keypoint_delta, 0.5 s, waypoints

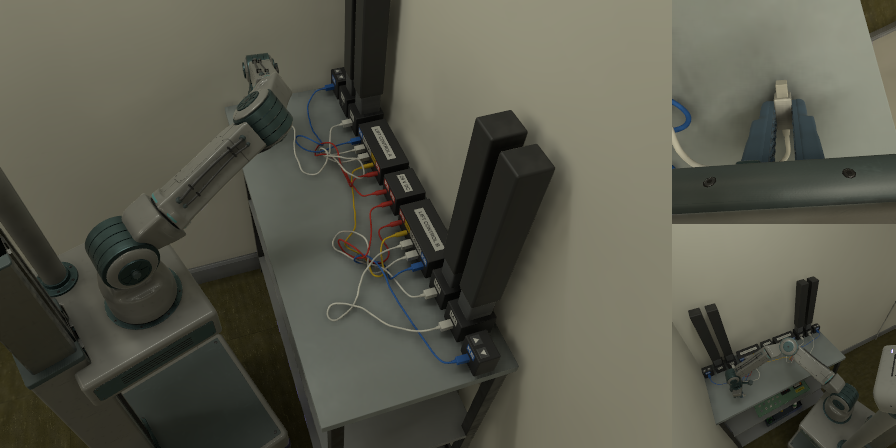R -197 1141 1225, -1 100 -5, -100 0 6, 13. Base. Camera 1168, 0 78 62, 100 0 0

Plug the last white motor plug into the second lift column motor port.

R509475502448501513479494530 B500500500
